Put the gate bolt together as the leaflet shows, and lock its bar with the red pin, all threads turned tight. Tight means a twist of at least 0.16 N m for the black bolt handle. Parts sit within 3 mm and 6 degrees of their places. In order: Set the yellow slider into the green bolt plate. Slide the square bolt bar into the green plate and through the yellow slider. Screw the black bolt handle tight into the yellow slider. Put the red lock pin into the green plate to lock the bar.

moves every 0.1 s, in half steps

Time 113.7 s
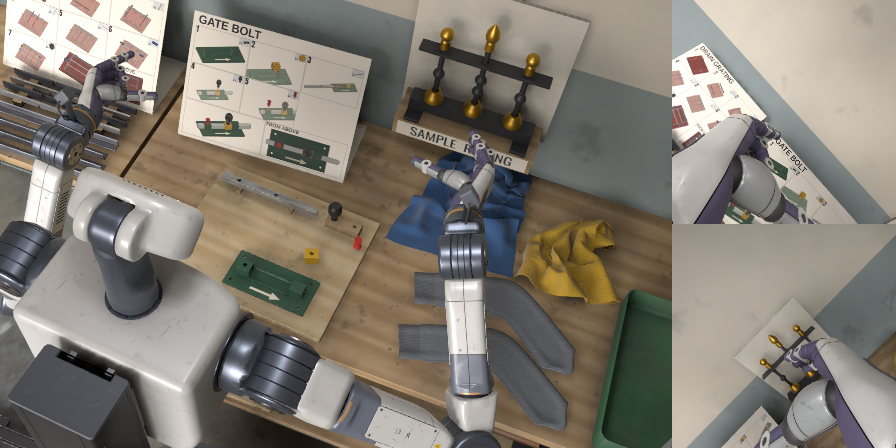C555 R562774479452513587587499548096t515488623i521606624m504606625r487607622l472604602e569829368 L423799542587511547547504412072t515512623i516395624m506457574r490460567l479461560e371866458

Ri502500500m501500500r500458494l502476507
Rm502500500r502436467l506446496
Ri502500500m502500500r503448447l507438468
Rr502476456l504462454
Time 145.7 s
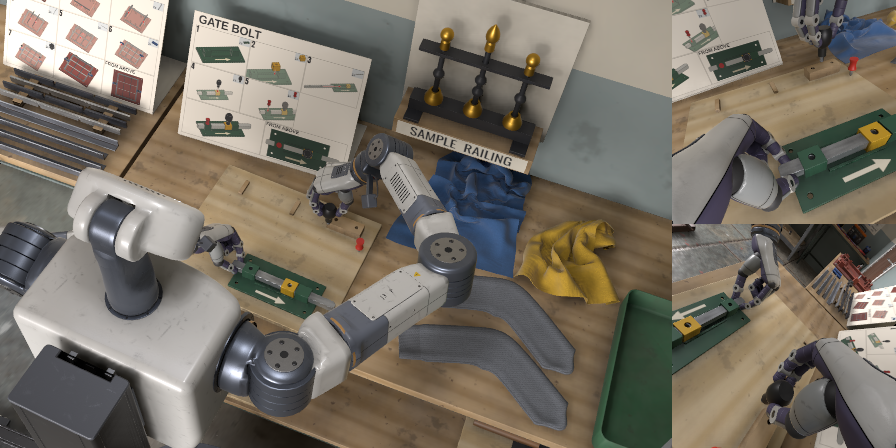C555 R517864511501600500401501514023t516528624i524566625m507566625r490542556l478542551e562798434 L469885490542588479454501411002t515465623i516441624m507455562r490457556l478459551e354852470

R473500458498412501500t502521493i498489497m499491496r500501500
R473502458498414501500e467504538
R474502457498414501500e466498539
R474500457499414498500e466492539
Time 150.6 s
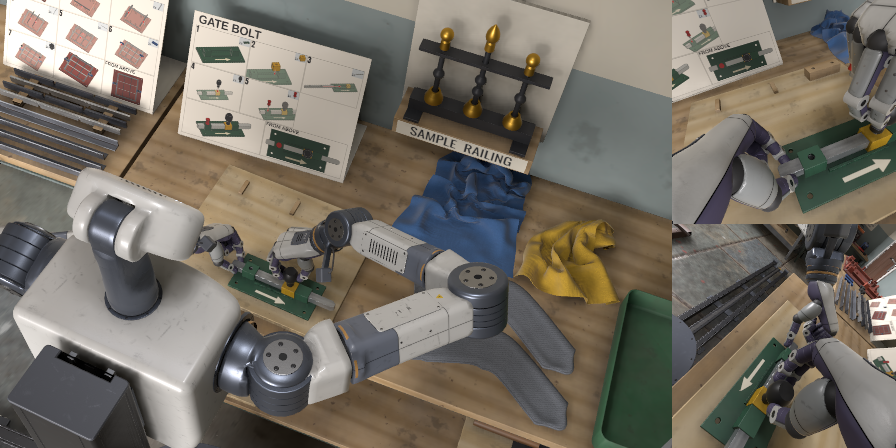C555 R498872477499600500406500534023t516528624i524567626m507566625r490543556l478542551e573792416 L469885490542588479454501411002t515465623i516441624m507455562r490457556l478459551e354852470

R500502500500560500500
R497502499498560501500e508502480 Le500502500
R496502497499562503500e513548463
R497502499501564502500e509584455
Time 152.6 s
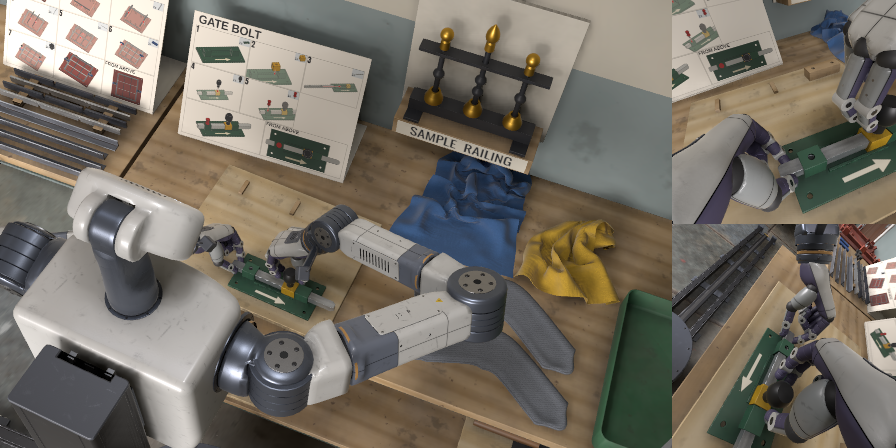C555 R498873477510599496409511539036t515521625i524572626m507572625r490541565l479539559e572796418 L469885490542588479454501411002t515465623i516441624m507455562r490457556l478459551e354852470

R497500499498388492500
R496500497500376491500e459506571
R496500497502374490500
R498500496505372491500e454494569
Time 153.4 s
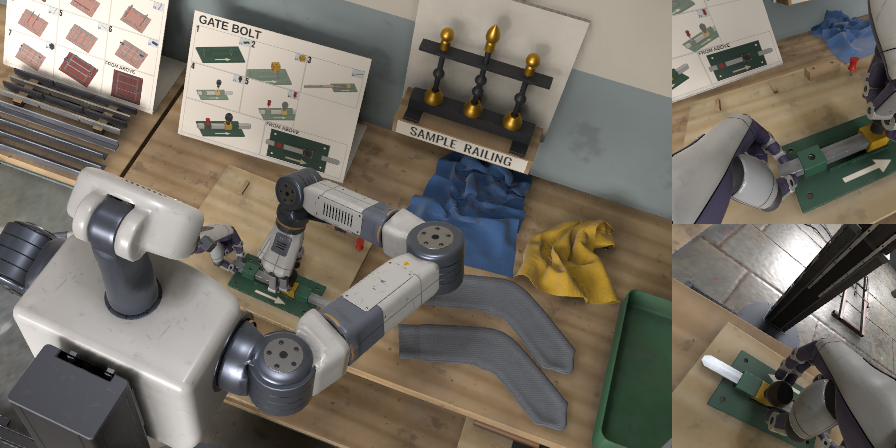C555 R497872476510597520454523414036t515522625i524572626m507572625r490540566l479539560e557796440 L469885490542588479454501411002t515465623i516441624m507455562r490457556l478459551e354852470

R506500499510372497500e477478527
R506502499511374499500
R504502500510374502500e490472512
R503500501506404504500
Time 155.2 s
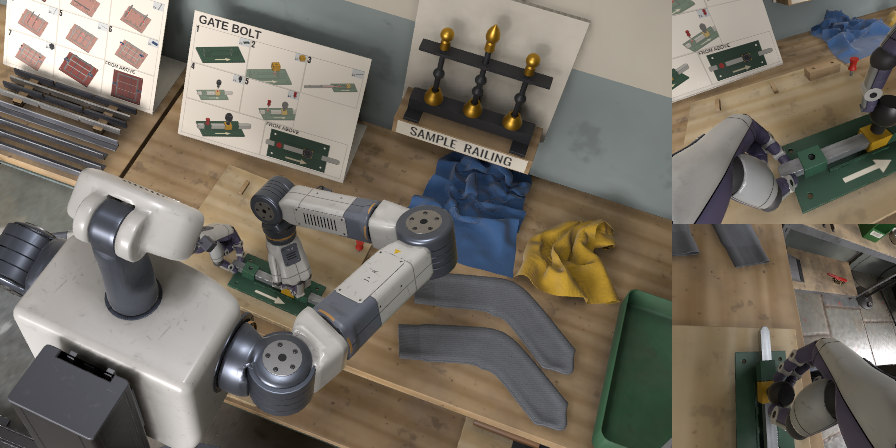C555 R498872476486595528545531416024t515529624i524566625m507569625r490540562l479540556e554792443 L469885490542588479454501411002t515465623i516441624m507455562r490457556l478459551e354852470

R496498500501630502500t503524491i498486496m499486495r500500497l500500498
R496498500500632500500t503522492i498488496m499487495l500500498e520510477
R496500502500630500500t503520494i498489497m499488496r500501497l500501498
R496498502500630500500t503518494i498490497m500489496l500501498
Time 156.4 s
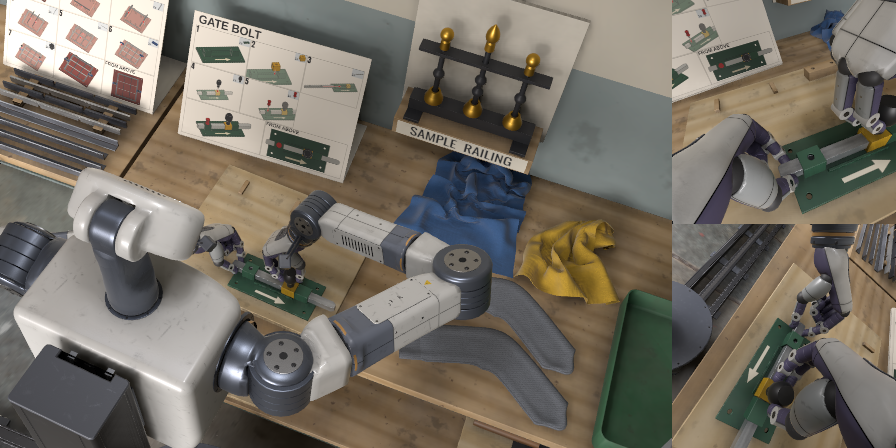C555 R498872476526595482420531552024t515528624i524566625m506568625r490543556l478542551e568796425 L469885490542588479454500411002t515465623i516441624m507455562r490457556l478459551e354852470

R504500503500626500500m500489496
R504498503499626498500
R503498501500630500500
R503498501500632500500t502518494
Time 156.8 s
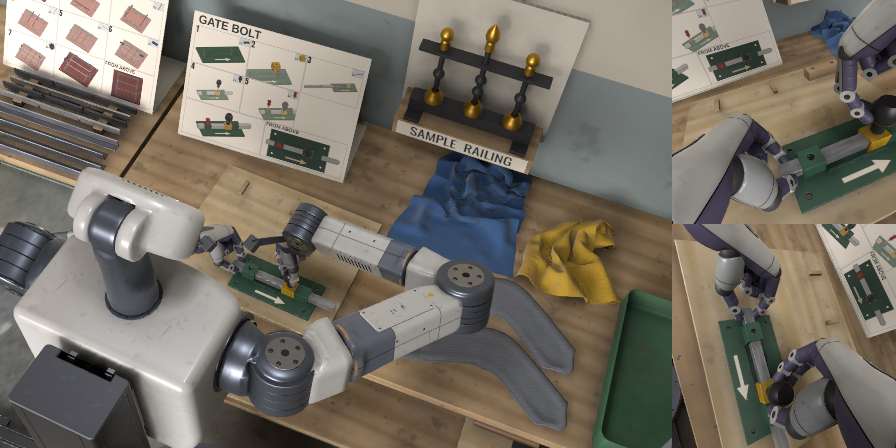C555 R498873476508595470474531591024t515528624i524566625m506568625r490543556l478542551e568802423 L469885490542588479454500411002t515465623i516441624m507455562r490457556l478459551e354852470

R504498500500632500500e482528522
R504498498497630499500
R503498496497632499500e472520538
R501498497498632501500
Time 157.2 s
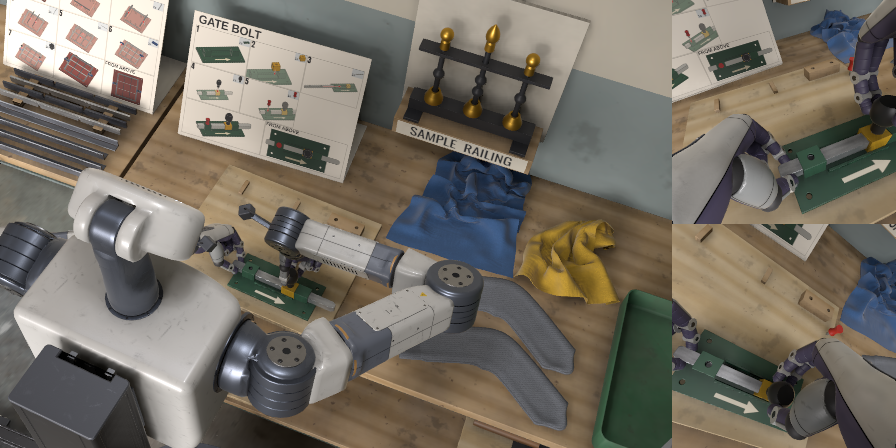C555 R498873476479595476560532574024t515528624i524566625m506568625r490543556l478542551e564808427 L469885490542588479454500411002t515465623i516441624m507455562r490457556l478459551e354852470

R503498496500632500500t501515496i498491497m500492497e467528534
R502500495498632501500t500506499i499497499m500497499
R500498496497620499500t500499500i500501500m500501500
R499498498497546499500t500497500i500503500m500503500e487514511
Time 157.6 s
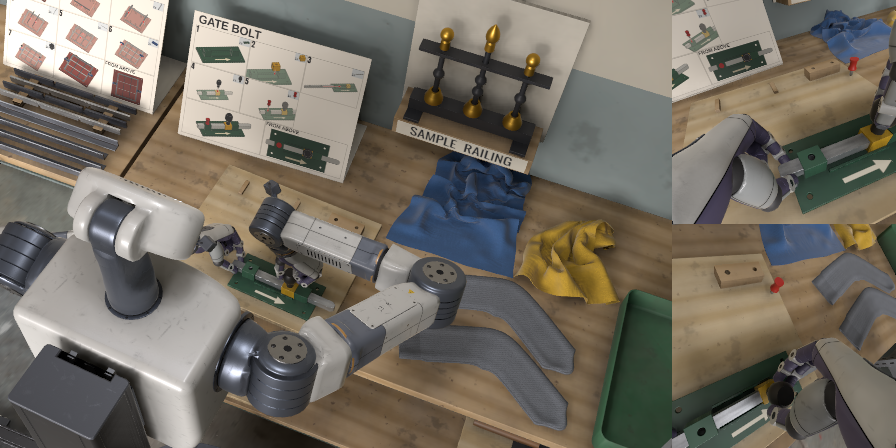C555 R498873476468595499595532504026t515527624i524567625m506569625r490543556l478542551e558815432 L469885490542588479454501411002t515465623i516441624m507455562r490457556l478459551e354852470

R499498503500454500500t501496500i500505500m500504500
R500500504500388500500e530454483
R499500503500370500500m500502500
R497500504502366499500t500498500m500499500r500498504l501498502
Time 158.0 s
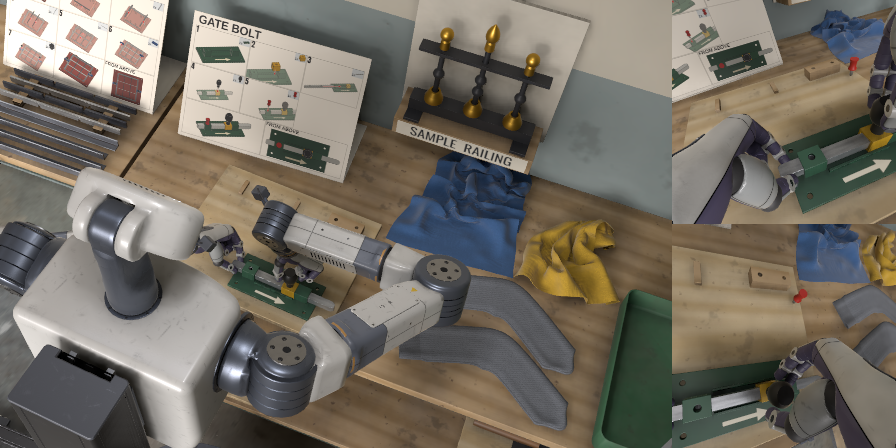C555 R497872476473595484582532548034t515523624i524572625m506573625r490543556l478542551e561809431 L469885490542588479454501411002t515465623i516441624m507455562r490457556l478459551e354852470

R497500504501368502500m500499500r500499503l501497503e533462466
R496500502501368502500t500498500r500498507l500498505 L502500499
R496498502500366500500r500499504l500499504e523460475
R496500500502368499500
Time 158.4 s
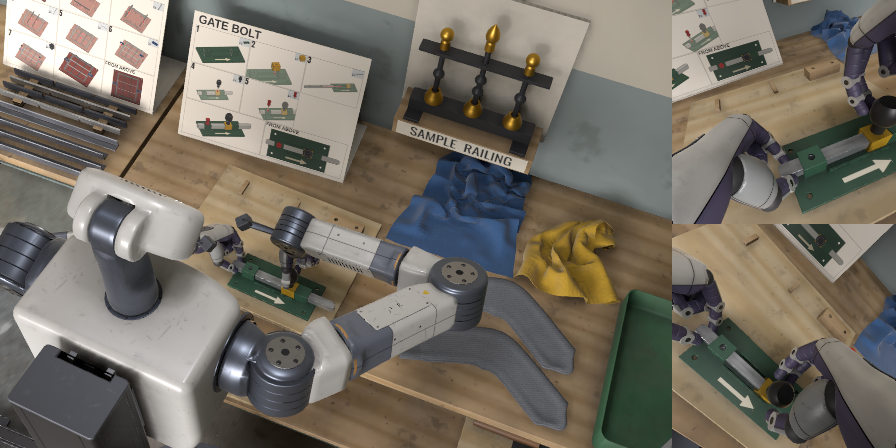C555 R497872476494595469517532593036t515522624i524572625m506572625r490541562l478539556e567802425 L469885490542588479454500411002t515465623i516441624m507455562r490457556l478459551e354852470

R496498500503368501500r500500502l501500502
R496500497501372502500r500500502e508468494
R496500497501374502500r500500502l500500502
R498500496500378500500r500500502l500500502
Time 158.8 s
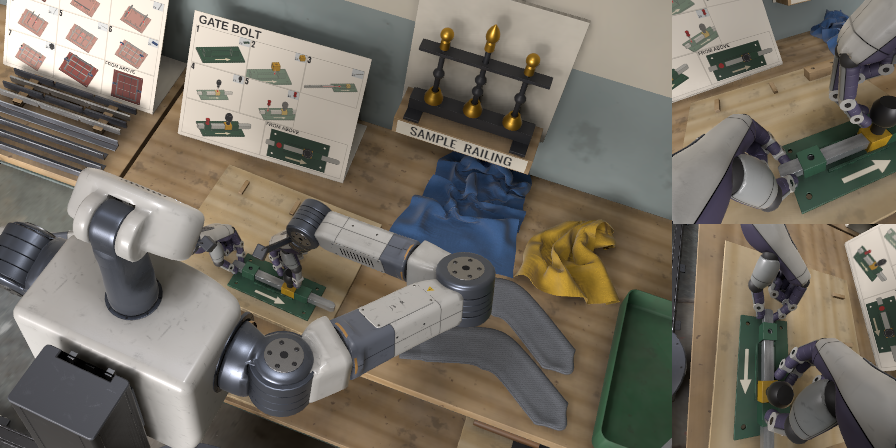C555 R498872476519595475442531575036t515521624i524572625m506572625r490541564l479539558e568796424 L469885490542588479454501411002t515465623i516441624m507455562r490457556l478459551e354852470

R498500496500380500500
R498500496503378501500r500499501
R500500496501374502500r500499501
R500500496501368502500
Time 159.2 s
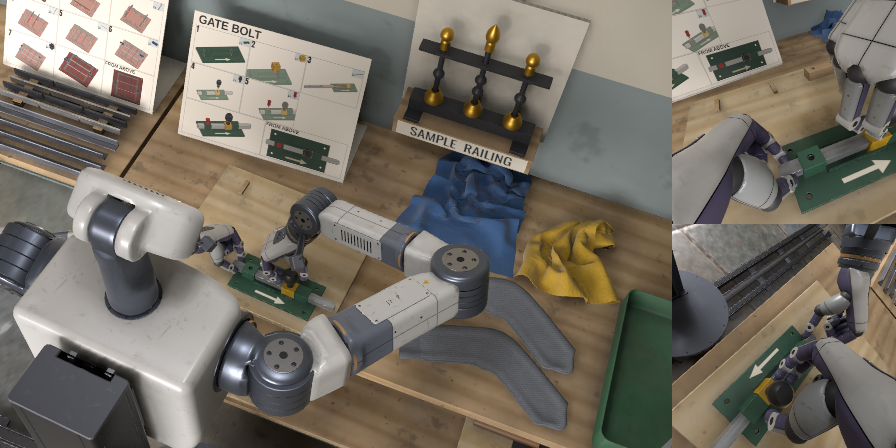C555 R498872476531595496406531511036t515521624i524572625m506572625r490540566l479539559e566796428 L469885490542588479454501411002t515465623i516441624m507455562r490457556l478459551e354852470

R502500495500366500500e473500540
R502500495500366500500
R505500496502366499500
R505500496500366500500e470492539
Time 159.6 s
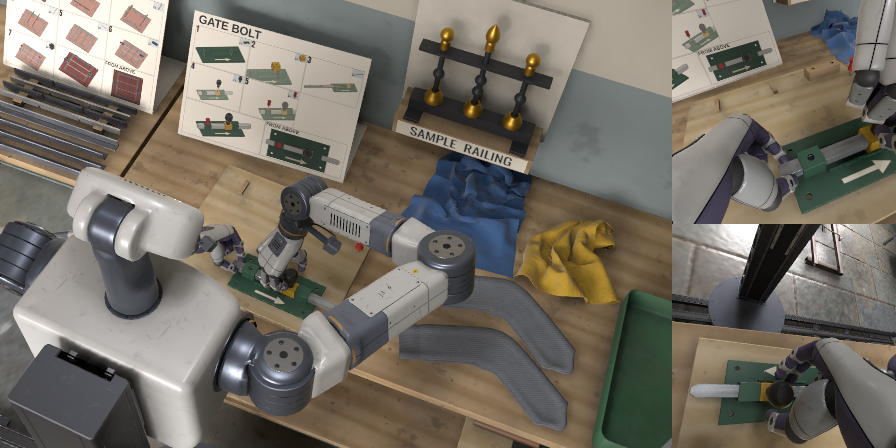C555 R498872476525595518423531444036t515521624i524572625m506572625r490540566l479539559e561796435 L469885490542588479454501411002t515465623i516441624m507455562r490457556l478459551e354852470

R505500497500366500500
R504500500500366500500
R505500502500368500500e477486527
R505500502500368500500
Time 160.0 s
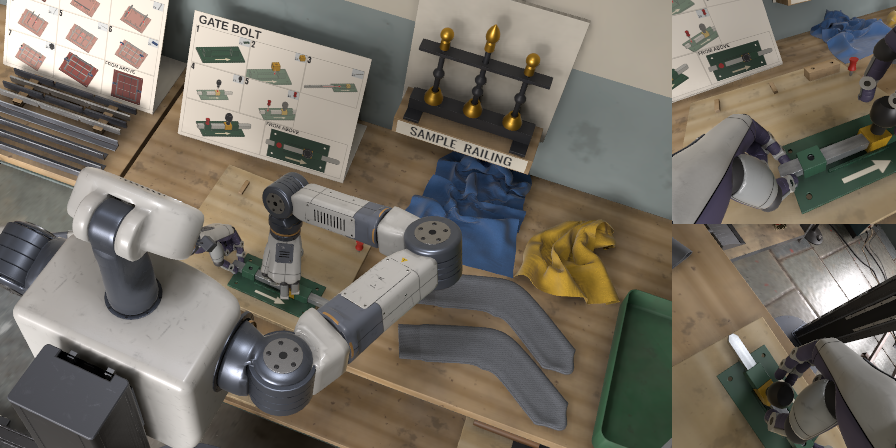C555 R498872476498595531504531405036t515521624i524572625m506572625r490540566l479539559e556794441 L469885490542588479454501411002t515465623i516441624m507455562r490457556l478459551e354852470

R505500502500368500500e483474520
R504500503500394500500
R503500501500440500500
hold
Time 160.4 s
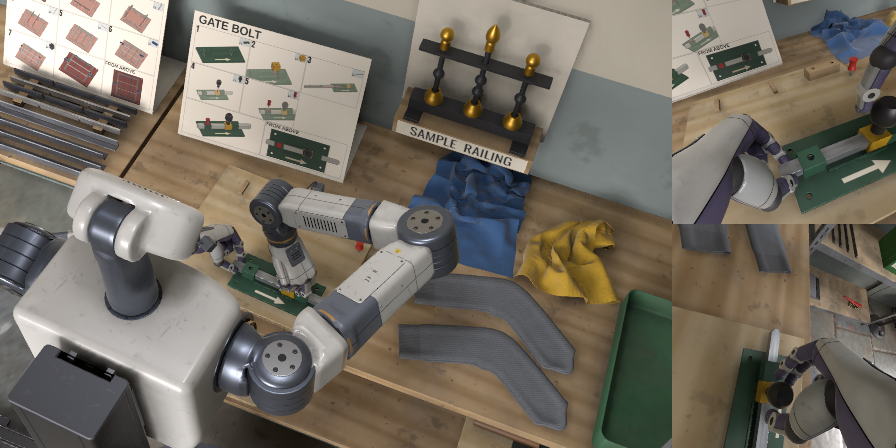C555 R498872476479595523561531428036t515521624i524572625m506572625r490540566l479539559e554790443 L469885490542588479454501411002t515465623i516441624m507455562r490457556l478459551e354853470

hold
hold
Rt500505500i499495500m500495500
hold
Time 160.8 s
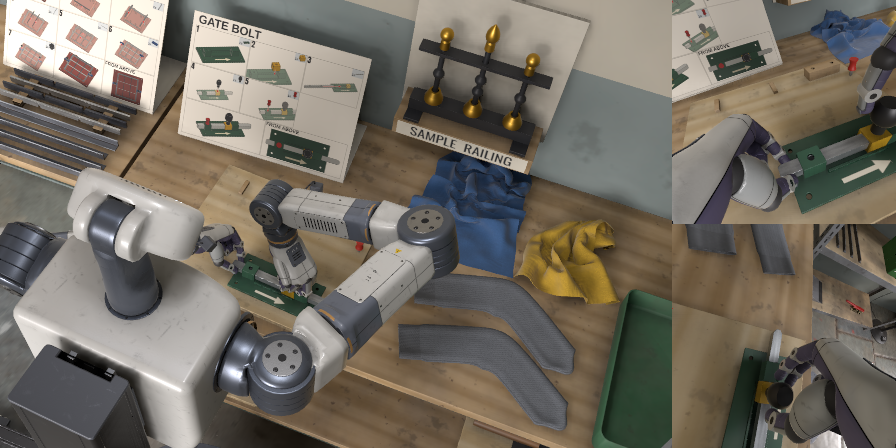C555 R498872476479595523564531430031t515523624i524570625m506570625r490540566l479539559e554790443 L469885490542588479454501411002t515465623i516441624m507455562r490457556l478459551e354853470

Ri500495500m500495500
Rt499500500i500499500m500499500
Rt501514496i499493498m500493497r500500499l500500499
Rt503529490i498486496m499486494r500500497l501500497
R500500500500508500500t504538483i498481493m499481491
R499498498500548500500t504537484r500500497
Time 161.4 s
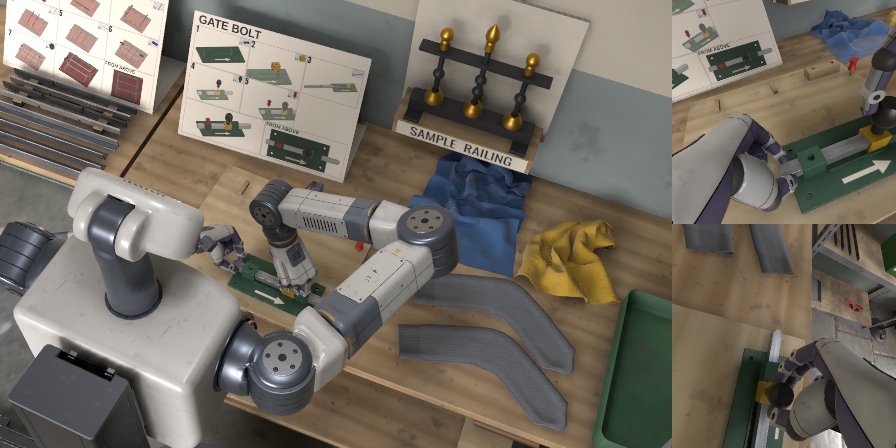C555 R498872476480595523562531428024t515527624i524566625m506567624r490540563l479539557e554791443 L469885490542588479454501411002t515465623i516441624m507455562r490457556l478459551e354853470

R496498497500594500500i497481493m500481492r500500497l501500497
R495498498502624499500t504535485i497482494m500482493e514520484
R495500498502632499500t504532487i497484495m500483494r500500497
R493500499503634501500t504529490i498486496m499486495r500500497l500500498e523514473
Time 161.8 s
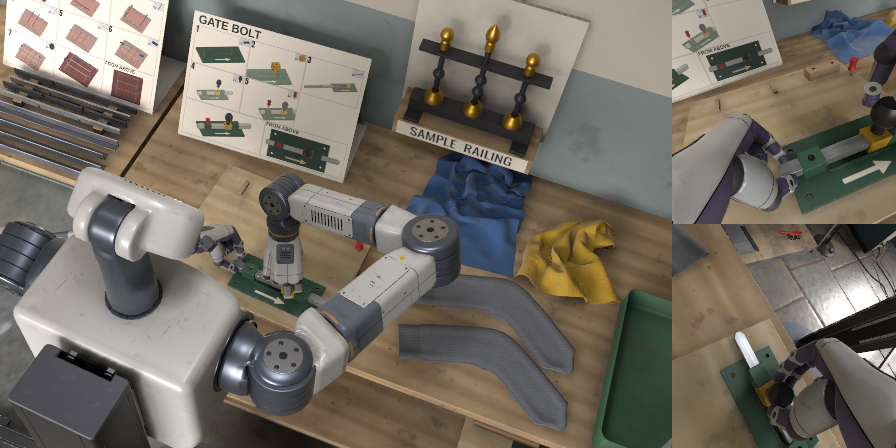C555 R498872476502595531494531405024t515527624i524566625m507568625r490540560l480539554e556794441 L469885490542588479454501411002t515465623i516441624m507455562r490457556l478459551e354852470

R494500501501634502500t504525492i498488497m499487496
R495500503501634502500t503521493i498489497m499489496r500501498l500501498e526508467
R495500503500632500500t503519494i498490497
R495500503502632499500t502517496i498491498m500490497r499501498
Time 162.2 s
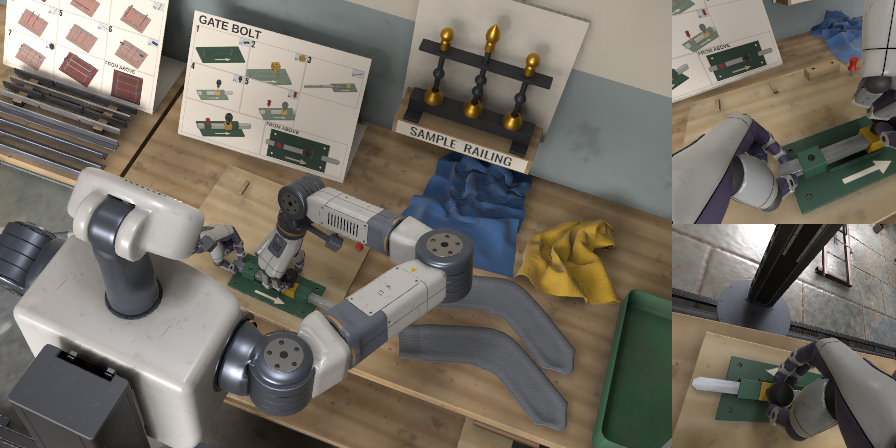C555 R498872476525595518424531443025t515527624i524567625m506567625r491540558l479540552e561796435 L469885490542588479454501411002t515465623i516441624m507455562r490457556l478459551e354852470

R497500504502630499500m500491497r499501499l500501499e528496462
R498500505502632499500t502519495i499490498m500490497
R501500506502634499500t502519494m500491497r500501499
R501500506502632499500
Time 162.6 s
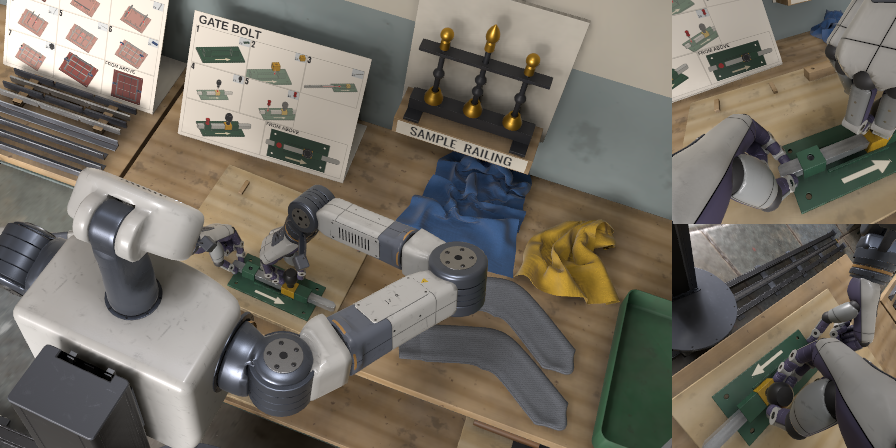C555 R497872476532595497406532510025t515527624i524567626m506567625r490541557l479541551e566796428 L469885490542588479454500411002t515465623i516441624m507455562r490457556l478459551e354852470

R503500505500628500500t502516495i499492497m500492497r500501499l500501499e517522467
R503500505500628500500
R504502505500626500500t502518495i498491497m500491497r500502499
R504500505502630499500t502521493i498489497m500489496
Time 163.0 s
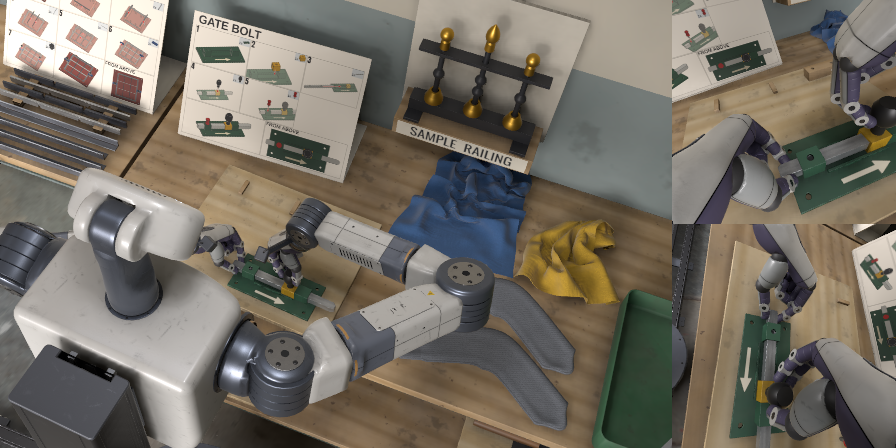C555 R498872476516595473452531582025t515527624i524567625m506568625r490543556l478542550e568800423 L469885490542588479454500411002t515465623i516441624m507455562r490457556l478459551e355853470

R505500502500630500500t503526491i498487496m500487495
R505500502500634500500i498486496
R505500502500632500500t503526491m500486495e480528523
R504500500499632498500
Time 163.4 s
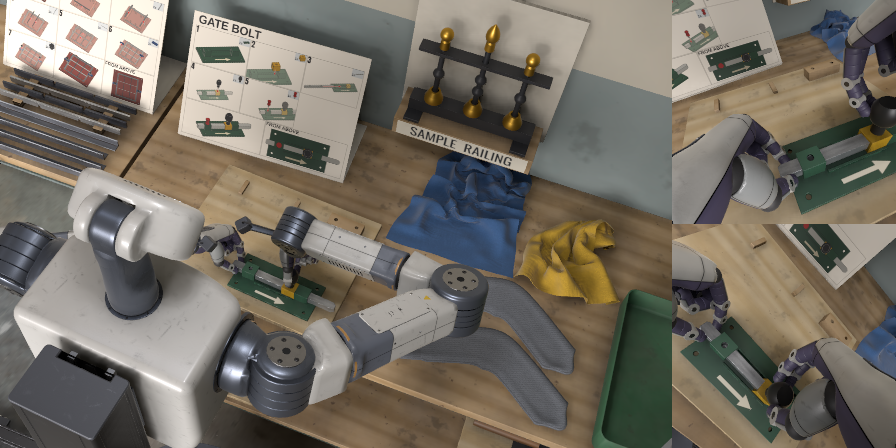C555 R498872476493595470521531593025t515527624i524567625m506567625r490543556l478542550e567806424 L469885490542588479454500411002t515465623i516441624m507455562r490457556l478459551e355853470

R505500497499632498500e471522536
R505502496500634500500t503524492i498488497m499487496e468526535
R505500496500634500500t502520493i498490497m499490496
R504500494498634501500t501509498i499496499m500496499
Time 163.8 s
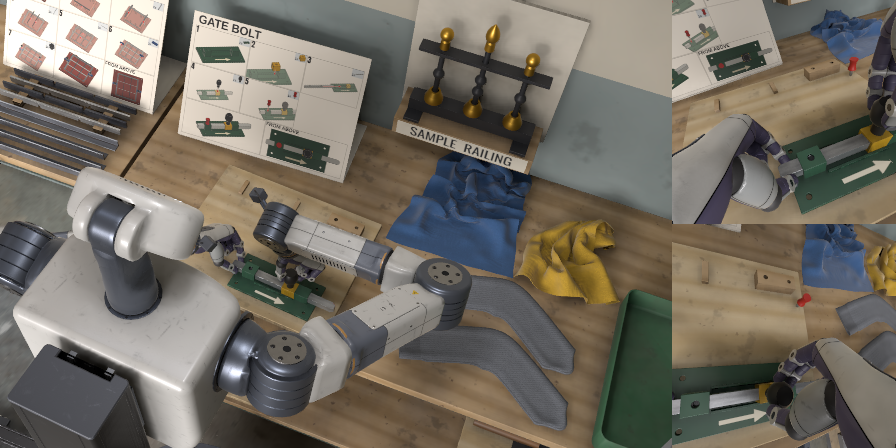C555 R498872476473595486584531545025t516527624i524567625m506567625r490543556l478542550e561811430 L469885490542588479454500411002t515465623i516441624m507455562r490457556l478459551e354852470

R502502495498626501500t500499500i500501500m501501500e469534524
R501500497500554500500t500498500i500503500m501503500e489490519
R499500503500462500500t500496500i500505500m500505500
R498500505500394500500e526450490
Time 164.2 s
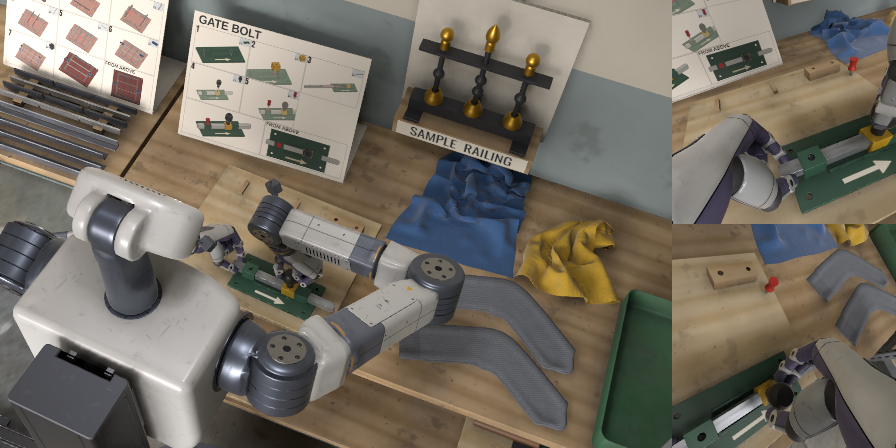C555 R498873476470595494593531517033t515523624i524570625m507571625r490543556l478542550e558812433 L469885490542588479454501411002t515465623i516441624m507455562r490457556l478459551e354852470

R498502505498372501500i500502500
R495500504500366500500r500499502l500499501
R495500504500366500500t500499500r500496504l500499503
R495498503500366500500r500499505l501498506
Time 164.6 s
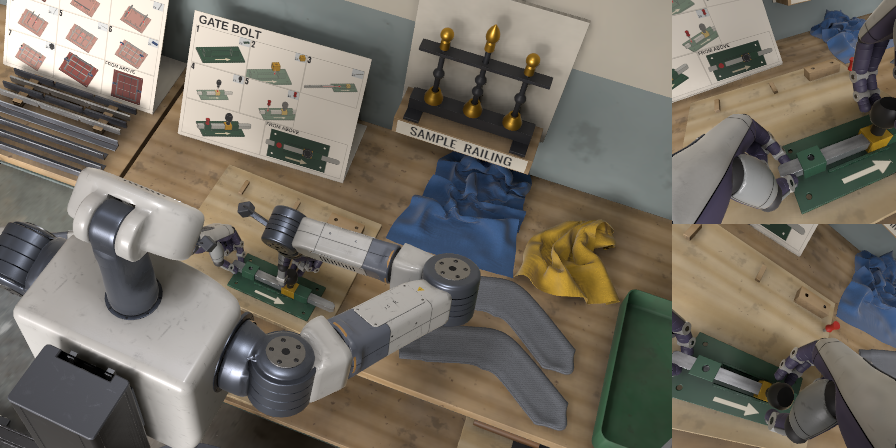C555 R498873476485595472548531582036t515522624i524572625m507573625r490541558l478541552e564805429 L469885490542588479454500411002t515465623i516441624m507455562r490457556l478459551e354852470

R496498500500368500500r500499503
R493500499501368502500i500501500r500500506l500499502e520466477
R495500498501368502500l500500502
R495500498501368502500r500500504
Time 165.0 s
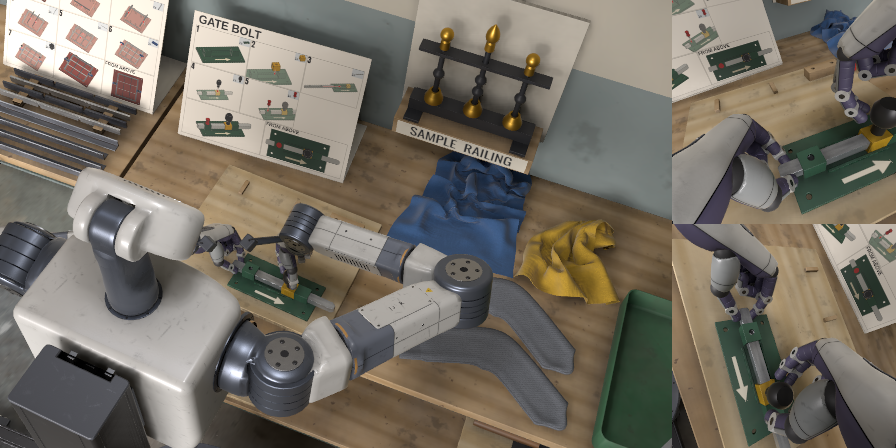C555 R497873476511595470469532590036t515521624i524572625m507573625r490540565l478539557e568799424 L469885490542588479454501411002t515465623i516441624m507455562r490457556l478459551e354852470

R496500495500372500500r500500502
R496500495500374500500l500500502
R498500496500376500500
R498500496500376500500
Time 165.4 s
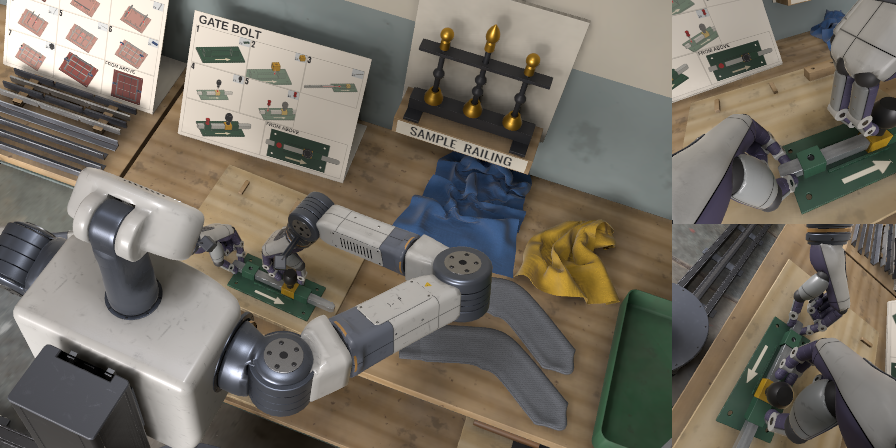C555 R497873476529595487414532539036t515521624i524573625m507573625r490540566l478539559e567796426 L469885490542588479454501411002t515465623i516441624m507455562r490457556l478459551e354852470

R500500496500372500500e483498528
R501500493500370500500l501500501
R502500495498366501500
R502500495498366501500e474502537
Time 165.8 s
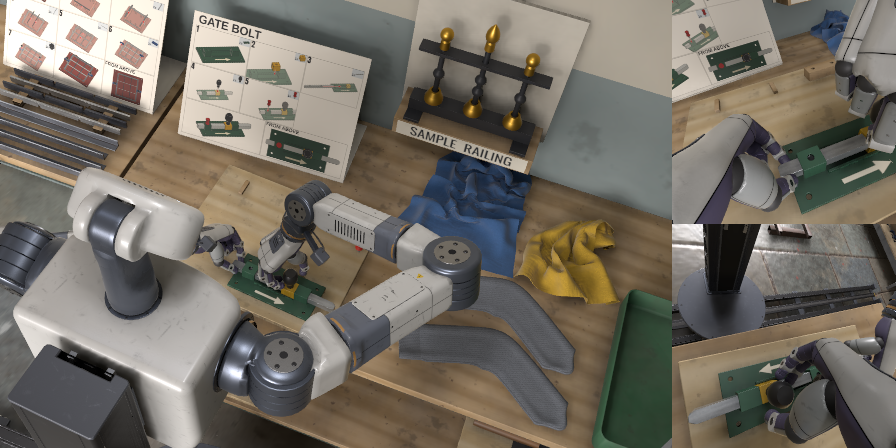C555 R498873476529595513413532461036t515521624i524573625m507573625r490540566l479539560e564796431 L469885490542588479454501411002t515465623i516441624m507455562r490457556l478459551e354852470

R505500496498366501500
R505500497500366500500e470490539
R505502497500368500500
R506500499500366500500e472484534
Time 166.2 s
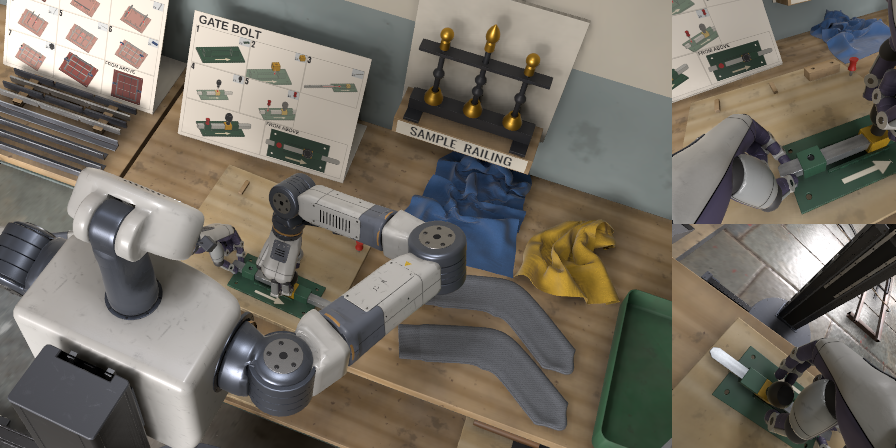C555 R498873476509595530473531409036t515521624i524573625m507573625r490540566l479539560e558795438 L469885490542588479454500411002t515465623i516441624m507455562r490457556l478459551e354852470

R506500499500366500500
R505500502499366498500e480480523
R505502502499368498500 Lt504465481i506532483
R504500503499394498500e486476516
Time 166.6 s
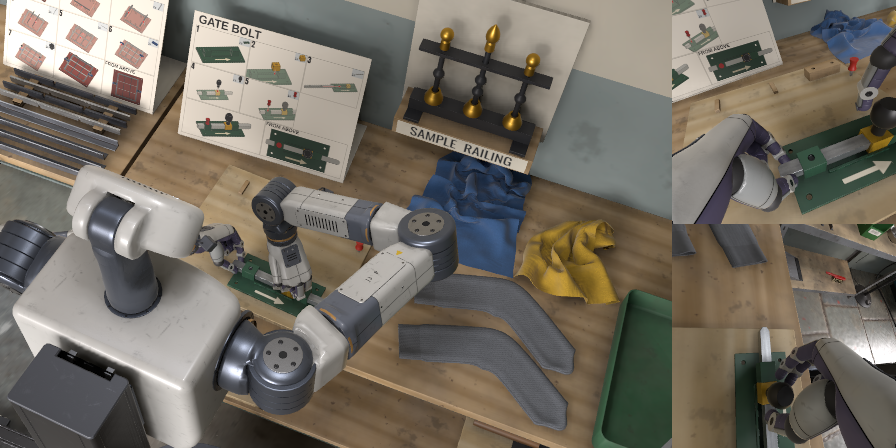C555 R498873476483595526551531420036t515521624i524573625m507573625r490540566l479539560e554792442 L469885490542588479454501411002t515465623i516441624m507455562r490457556l478459551e354851470

R504500503500440500500
R501500502
hold
hold
Rt500505500i500495500m500495500
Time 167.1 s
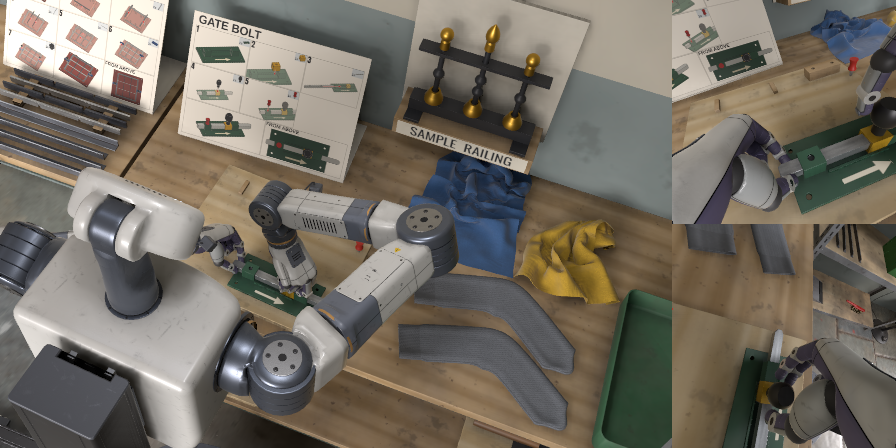C555 R498873476479595523564531430036t515521624i524573625m507573625r490540566l479539560e554790443 L469885490542588479454500411002t515465623i516440624m507455562r490457556l478459551e354852470

hold
Rm500495500
Rt500504500i500496500m499500500
Rt501513497i499494499m499493498r500500499l500500499
Rt503528490i498487496m499486494r500500497l500500497
